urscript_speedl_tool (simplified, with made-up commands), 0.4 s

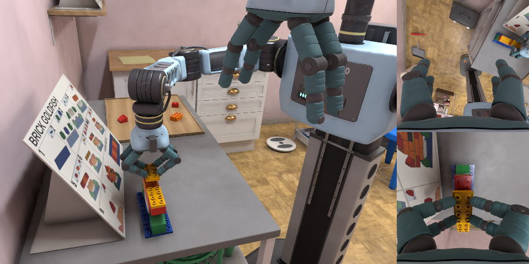R -96 406 575, -1 100 0, 95 1 30, 20, tips 19 -18 109, 19 18 109, -19 18 109, -19 -18 108. L 95 105 330, 0 100 0, -61 0 79, 112, tips 19 66 131, 19 -66 131, -19 -66 131, -19 66 131. Base. Camera 511, 2 45 89, 100 -4 0

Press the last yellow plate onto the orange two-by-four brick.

right: speedl(in_tool([0.001, -0.002, 0.042, 0.00, 0.00, 0.00]), a=5)
right: rq_move(243)
right: set_thumb([0.000, 0.000, 0.000])
right: set_index([0.000, 0.000, 0.000])
right: set_middle([0.000, 0.000, 0.000])
right: set_ring([0.000, 0.000, 0.000])
left: speedl(in_tool([0.000, 0.000, 0.000, 0.00, 0.00, 0.00]), a=5)
left: rq_move(0)
left: set_thumb([0.000, 0.000, 0.000])
left: set_index([0.000, 0.000, 0.000])
left: set_middle([0.000, 0.000, 0.000])
left: set_ring([0.000, 0.000, 0.000])
set_base([0.000, 0.000, 0.000])
